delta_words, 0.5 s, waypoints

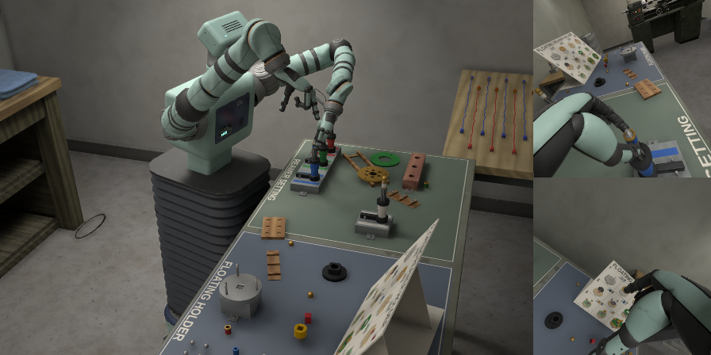R 61 586 1367, 0 100 0, 82 0 -57, 61, tips 13 -11 103, 13 89 104, 5 37 63. L 133 893 1813, -42 91 0, -1 0 100, 12, tips 13 -22 105, 13 -54 105, 6 -37 54. Base. Camera 1952, -2 49 87, 100 3 0

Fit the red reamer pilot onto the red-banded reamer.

R right 0 tipaway 0 close 1t500500500i500500500m500500500 L right 0 open 7t500504500i500492500m499501508 B500500500
